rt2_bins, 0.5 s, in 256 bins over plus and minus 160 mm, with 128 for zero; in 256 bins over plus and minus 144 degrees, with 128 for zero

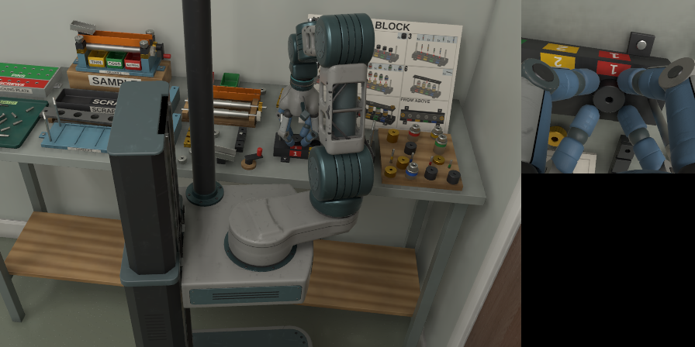R 183 369 48, 0 0 -100, -69 73 0, 32, tips 0 -24 157, 25 0 157, 0 27 157, -26 0 157. Base. Camera -25 -837 963, 7 75 -65, 100 -7 3

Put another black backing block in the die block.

0 129 129 146 128 128 128 192 128 127 128 129 128 128 128 127 128 128 128 128 128 128 128
